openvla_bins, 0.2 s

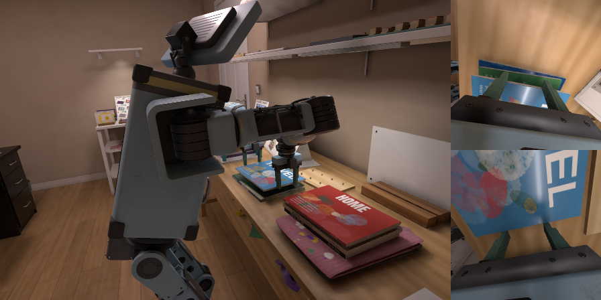R 251 136 1041, 8 96 25, 92 -17 35, 70. L 138 60 1301, 6 93 35, 92 -19 34, 71. Base. Camera 535, -7 -95 -31

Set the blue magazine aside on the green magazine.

126 137 140 128 128 128 162 126 137 139 128 128 128 163 128 128 128
